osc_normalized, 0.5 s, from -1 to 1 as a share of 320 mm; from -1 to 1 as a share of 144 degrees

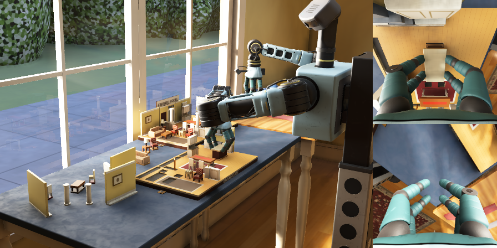R 482 -359 201, 0 0 -100, 73 -69 0, 16, tips 19 -17 131, 19 16 131, -19 16 131, -19 -17 131. L 450 6 51, 0 0 -100, -100 1 0, 34, tips 19 25 130, 19 -25 131, -19 -25 131, -19 26 131. Base. Camera -447 1685 671, 51 -81 -27, -84 -54 1

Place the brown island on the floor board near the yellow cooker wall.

[0.000, 0.000, 0.000, 0.000, 0.000, 0.000, 0.70, 0.000, 0.000, 0.000, 0.000, 0.000, 0.000, 0.000, 0.000, 0.000, 0.000, 0.000, 0.000, 0.000, 0.000, -0.012, 0.000, 0.000, 0.000, 0.37, 0.000, 0.054, 0.013, 0.000, -0.084, 0.028, 0.000, -0.084, 0.028, 0.000, 0.082, 0.025, 0.000, 0.000, 0.000]
